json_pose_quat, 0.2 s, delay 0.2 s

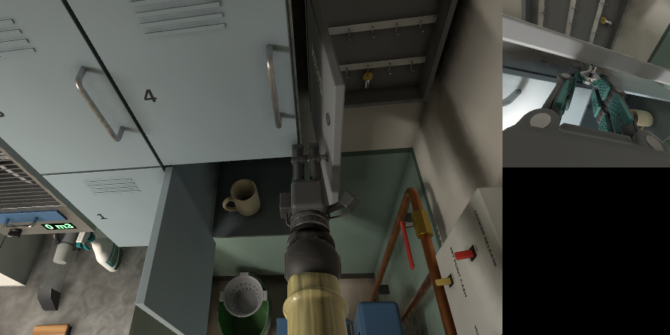R 765 228 417, 71 69 -15, -11 -10 -99, 33. Camera 458 -79 981, 31 53 -79, 72 -67 -16
{"arm": {"position": [0.765, 0.228, 0.417], "rotation": [0.603, -0.698, 0.294, -0.251], "gripper": 0.033}}

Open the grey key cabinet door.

{"arm": {"position": [0.764, 0.228, 0.417], "gripper": 0.047}}
